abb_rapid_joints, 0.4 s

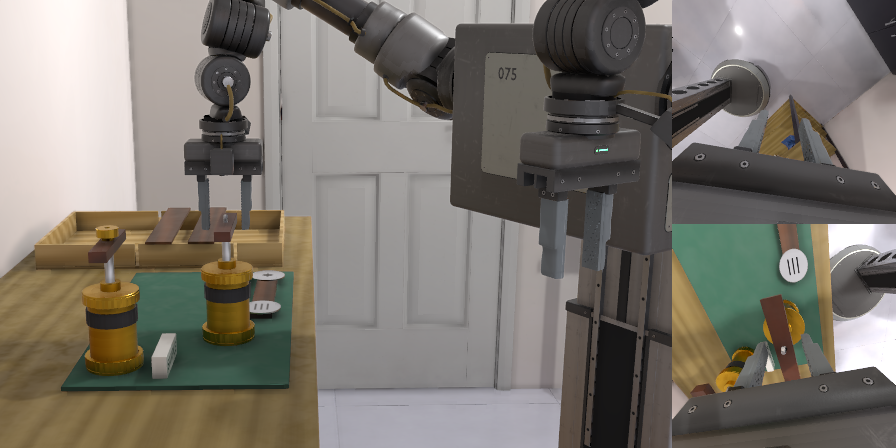R joints -42 137 35 128 -57 16 -75, 420 -347 191, 0 -1 -100, -85 53 0, 48. L joints 138 42 -118 139 -68 27 92, 371 270 265, 0 0 -100, 100 -3 0, 43. Torso joints 768. Base. Camera 1001 803 483, -55 -81 -23, -83 56 0
T_ROB_R: MoveAbsJ [-42.3,136.8,35.5,128.0,-56.8,15.6,-74.8], vmax, fine, tool0;
T_ROB_R: g_MoveTo 47.6;
T_ROB_L: MoveAbsJ [138.0,41.6,-118.0,139.0,-67.7,27.1,92.1], vmax, fine, tool0;
T_ROB_L: g_MoveTo 43.4;
Set_torso [767.5];
Set_base [0.0,0.0,0.0];

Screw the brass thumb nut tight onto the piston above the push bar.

T_ROB_R: MoveAbsJ [-32.9,131.4,31.7,128.6,-61.7,20.6,-82.5], vmax, fine, tool0;
T_ROB_L: MoveAbsJ [138.0,41.3,-117.9,138.9,-67.7,27.1,92.3], vmax, fine, tool0;
